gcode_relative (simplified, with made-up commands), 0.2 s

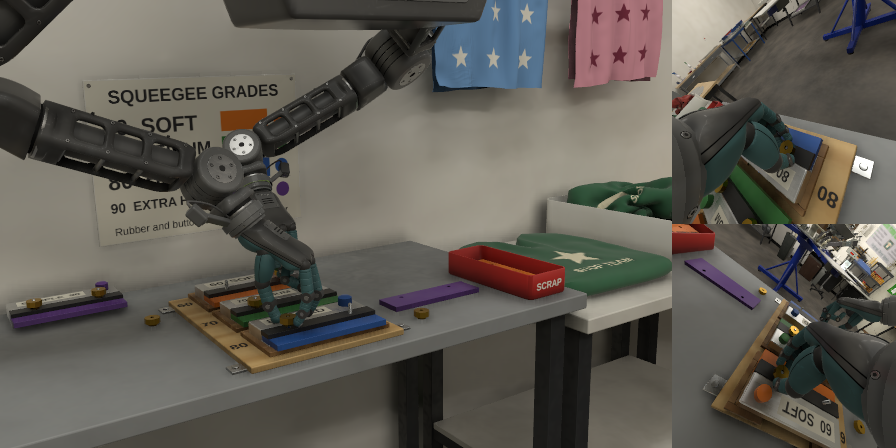R 282 -35 903, 0 0 -100, -100 9 0, 19, tips 16 30 124, 24 64 125, 6 64 125, -10 40 65. L 61 86 902, 1 0 -100, 68 73 1, 17, tips 14 -31 124, 24 -64 126, 6 -61 124, -10 -43 56. Base. Camera -773 578 1236, 80 -56 -21, -58 -82 -3

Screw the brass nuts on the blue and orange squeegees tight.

T1 G91 G1 X0.5 Y0.0 Z-0.1 A0.1 B-0.1 C-14.3 S3.0
T1 M100 (thumb) 0.0 1.1 0.5
T1 M100 (index) 0.0 -1.0 0.7
T1 M100 (ring) 0.0 0.1 -1.3
T2 G91 G1 X0.7 Y-0.1 Z-0.7 A0.0 B-0.3 C14.0 S21.4
T2 M100 (thumb) -0.1 7.4 1.0
T2 M100 (index) 0.2 -5.3 0.9
T2 M100 (middle) 0.1 -4.3 1.1
